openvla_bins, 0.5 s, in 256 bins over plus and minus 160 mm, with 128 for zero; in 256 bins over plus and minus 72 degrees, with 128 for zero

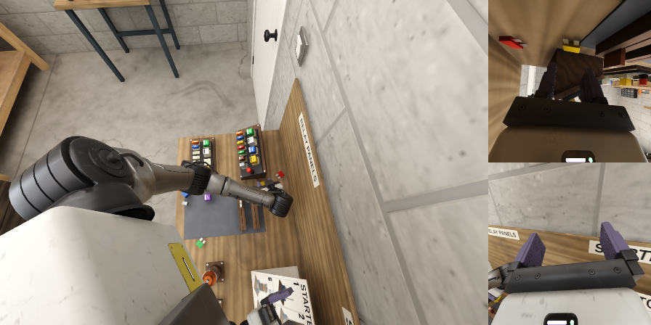R 117 340 418, 83 -52 -20, 38 79 -48, 94. L 92 98 868, -24 -31 92, -95 27 -16, 42. Base. Head 56 69. Camera 906, 0 -36 -93

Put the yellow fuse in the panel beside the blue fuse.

128 128 128 128 128 128 255 124 125 149 128 128 128 114 128 128 128 128 128
